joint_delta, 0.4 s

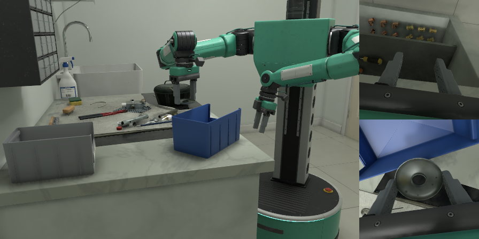R joints 79 38 -69 87 81 -104 -30, 659 -233 884, 0 0 -100, 97 -23 0, 71. L joints 86 16 -110 123 -117 69 -113, 391 -37 726, 15 -16 -97, 74 68 0, 51. Torso joints 505. Camera 1622 358 1128, -81 -52 -27, -53 84 -2

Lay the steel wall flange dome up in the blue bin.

R510434478513509509512492 L500500500500499500501500
